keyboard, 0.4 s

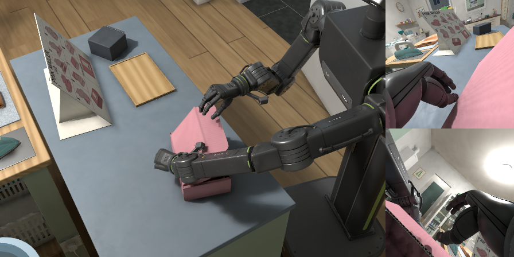R 1 992 941, -65 61 -45, -51 -79 -35, 46, tips 13 10 104, 20 68 105, 5 69 105, -8 34 55, -18 33 50. L -129 1161 901, 5 88 47, 89 17 -42, 8, tips 13 -29 105, 18 -50 105, 3 -49 106, -10 -50 102, -23 -52 92. Base. Camera 2089, -4 75 66, 100 5 0

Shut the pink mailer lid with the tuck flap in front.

R> d14 f27 w4 k1 j2 x1 L> d2 w1 x1
